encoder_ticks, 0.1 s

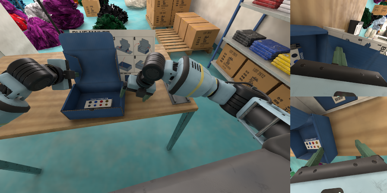R joints 94 27 -64 101 65 -81 75, 547 -40 67, 22 37 -90, -12 -91 -40, 101. L joints 96 43 -63 101 39 -64 135, 681 204 139, 76 -16 -63, 61 -13 78, 0. Torso joints 356. Base. Head -13 50. Camera 204 -18 473, 63 -15 -76, -23 -97 0
3116,2351,1316,3198,2790,1127,2907,101,3140,2535,1332,3202,2496,1319,3587,0,356,0,0,2048,1899,2617

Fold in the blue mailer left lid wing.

3120,2335,1294,3178,2776,1107,2910,100,3148,2504,1333,3154,2496,1331,3567,0,356,0,0,2048,1898,2616
